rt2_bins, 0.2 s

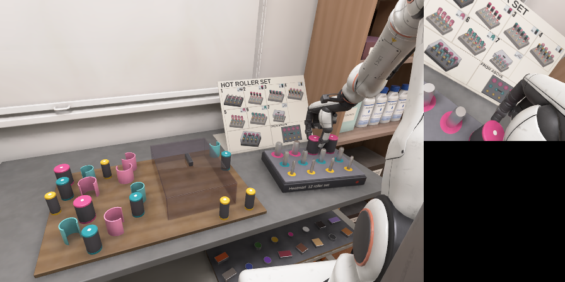R 666 -218 102, 0 0 -100, 100 9 0, 30, tips 21 31 176, 21 101 178, 10 64 89, -15 61 79, -31 59 72. Base. Camera -115 283 540, 87 -12 -47, -13 -99 2

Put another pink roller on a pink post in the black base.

0 128 128 128 128 128 128 199 128 128 128 128 128 128 127 127 134 128 127 132 127 126 131 128 128 128
